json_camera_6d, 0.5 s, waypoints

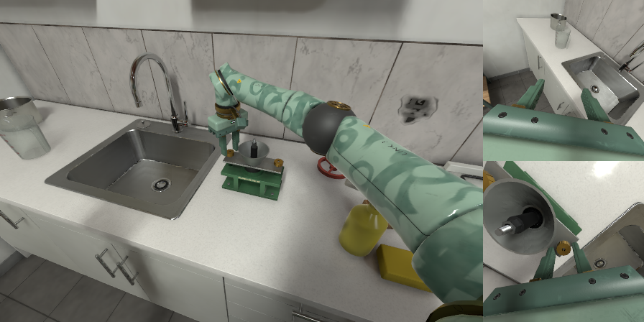R -37 -38 670, 1 78 63, -78 39 -48, 33. L -478 51 305, -46 -6 88, 84 -34 42, 72. Base. Head -28 38. Camera 1399, 0 -79 -62
{"right": {"position": [-0.037, -0.038, 0.670], "rotation": [0.621, 0.492, -0.611, -0.784, 0.395, -0.479], "gripper": 0.033}, "left": {"position": [-0.478, 0.051, 0.305], "rotation": [-0.275, -0.939, -0.209, 0.842, -0.340, 0.420], "gripper": 0.072}, "base": [0.000, 0.000, 0.000], "head": [-0.482, 0.665]}

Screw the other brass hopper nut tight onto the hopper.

{"right": {"position": [-0.041, -0.048, 0.663], "rotation": [1.000, -0.011, 0.004, 0.010, 0.627, -0.779], "gripper": 0.033}, "left": {"position": [-0.478, 0.051, 0.305], "rotation": [-0.275, -0.938, -0.209, 0.842, -0.340, 0.420], "gripper": 0.072}, "base": [0.000, 0.000, 0.000], "head": [-0.482, 0.665]}
